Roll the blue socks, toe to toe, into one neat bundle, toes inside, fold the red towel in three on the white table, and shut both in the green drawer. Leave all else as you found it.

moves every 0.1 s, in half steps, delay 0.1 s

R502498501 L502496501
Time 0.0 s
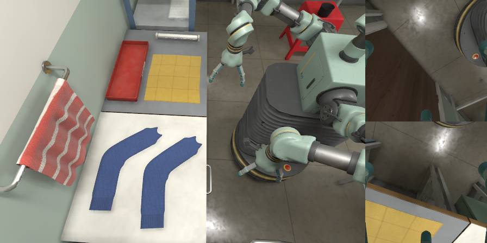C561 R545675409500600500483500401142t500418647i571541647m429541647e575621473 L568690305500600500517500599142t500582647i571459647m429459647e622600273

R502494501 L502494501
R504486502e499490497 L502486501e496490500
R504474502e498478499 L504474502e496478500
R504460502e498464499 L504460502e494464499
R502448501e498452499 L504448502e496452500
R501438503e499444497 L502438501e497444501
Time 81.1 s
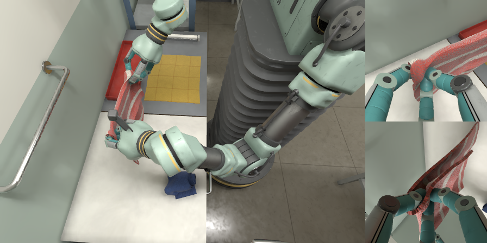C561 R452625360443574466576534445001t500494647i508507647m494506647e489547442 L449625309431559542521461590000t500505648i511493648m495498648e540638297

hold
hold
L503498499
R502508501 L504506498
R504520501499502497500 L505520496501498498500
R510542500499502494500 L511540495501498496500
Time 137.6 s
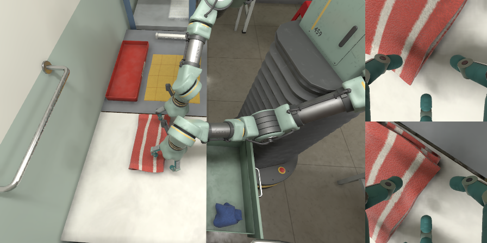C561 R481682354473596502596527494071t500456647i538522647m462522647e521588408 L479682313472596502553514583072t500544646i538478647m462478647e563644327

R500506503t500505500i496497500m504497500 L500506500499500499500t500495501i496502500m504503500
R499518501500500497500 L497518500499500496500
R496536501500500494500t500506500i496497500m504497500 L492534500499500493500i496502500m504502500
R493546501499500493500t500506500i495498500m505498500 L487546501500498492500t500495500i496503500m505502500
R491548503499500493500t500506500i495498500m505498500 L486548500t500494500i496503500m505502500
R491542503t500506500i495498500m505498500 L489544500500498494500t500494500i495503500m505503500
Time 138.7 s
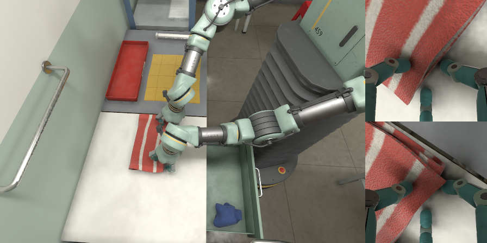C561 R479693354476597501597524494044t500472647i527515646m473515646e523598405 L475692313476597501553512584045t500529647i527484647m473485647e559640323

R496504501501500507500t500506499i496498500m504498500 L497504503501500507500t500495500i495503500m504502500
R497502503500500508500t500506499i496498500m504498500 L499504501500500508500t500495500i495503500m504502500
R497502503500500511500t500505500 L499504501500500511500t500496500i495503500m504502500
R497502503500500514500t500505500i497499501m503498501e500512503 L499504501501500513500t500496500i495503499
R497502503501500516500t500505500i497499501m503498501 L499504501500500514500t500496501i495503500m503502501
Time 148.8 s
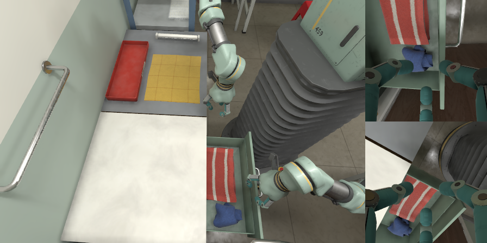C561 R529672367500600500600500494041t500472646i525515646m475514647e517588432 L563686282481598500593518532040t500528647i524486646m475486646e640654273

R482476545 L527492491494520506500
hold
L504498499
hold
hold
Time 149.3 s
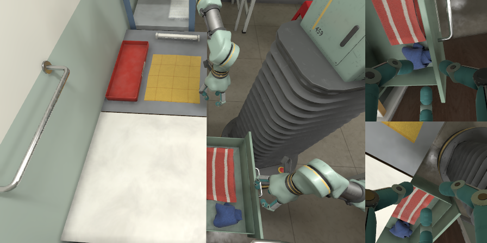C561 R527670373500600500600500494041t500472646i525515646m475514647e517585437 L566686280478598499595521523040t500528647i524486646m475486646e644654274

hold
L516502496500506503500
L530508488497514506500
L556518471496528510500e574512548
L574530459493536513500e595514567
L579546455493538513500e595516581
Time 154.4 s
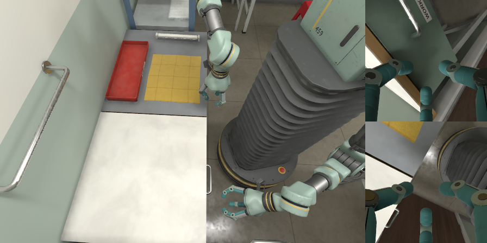C561 R527670373500600500600500494041t500472646i525515646m475514647e517585437 L536702274429571505571571496040t500528647i524486647m476486647e638670305

done
